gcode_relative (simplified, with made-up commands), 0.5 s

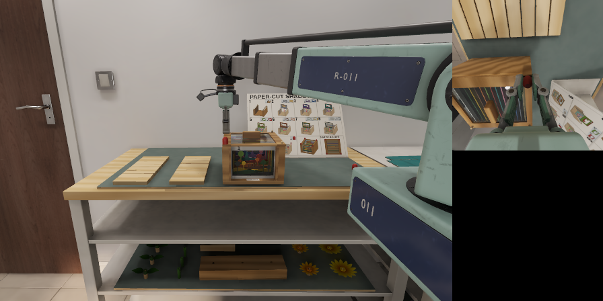R 361 -638 953, 0 0 -100, -3 -100 0, 16. Base. Camera 371 268 1108, -1 -97 -25, -100 1 -1

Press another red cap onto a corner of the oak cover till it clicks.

G91 G1 X0.0 Y0.0 Z0.0 A0.0 B0.0 C0.0 S31.4
